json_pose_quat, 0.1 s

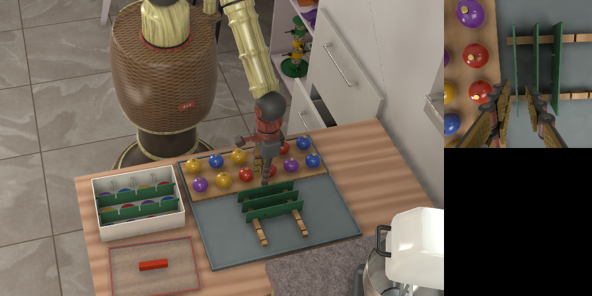R 666 42 115, 0 0 -100, 99 -15 0, 23. Base. Camera 1717 -641 1557, -61 32 -73, 43 90 3
{"arm": {"position": [0.666, 0.042, 0.115], "rotation": [0.001, -0.759, -0.651, 0.000], "gripper": 0.023}, "base": [0.000, 0.000, 0.000]}

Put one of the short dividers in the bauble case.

{"arm": {"position": [0.666, 0.044, 0.111], "rotation": [0.000, -0.759, -0.651, 0.000]}}
